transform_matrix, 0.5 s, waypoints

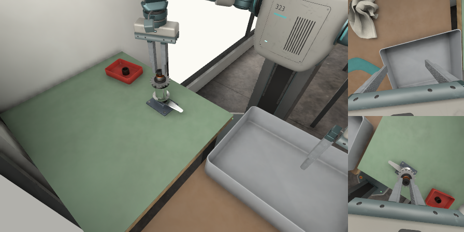R 566 -221 1027, 0 1 -100, 53 -85 0, 24. L 542 365 1022, 0 0 -100, 0 -100 0, 128. Base. Camera 927 256 1459, -44 -49 -75, -74 67 -1
right matrix: 0.847 0.532 0.001 0.566 0.532 -0.847 0.006 -0.221 0.004 -0.004 -1.000 1.027; gripper: 0.024
left matrix: 1.000 0.000 -0.002 0.542 0.000 -1.000 -0.002 0.365 -0.002 0.002 -1.000 1.022; gripper: 0.128
base: 0.000 0.000 0.000

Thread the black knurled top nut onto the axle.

right matrix: 0.847 0.532 0.002 0.566 0.532 -0.847 0.006 -0.221 0.005 -0.004 -1.000 1.020; gripper: 0.000
left matrix: 1.000 0.000 -0.001 0.541 0.000 -1.000 -0.001 0.365 -0.001 0.001 -1.000 1.022
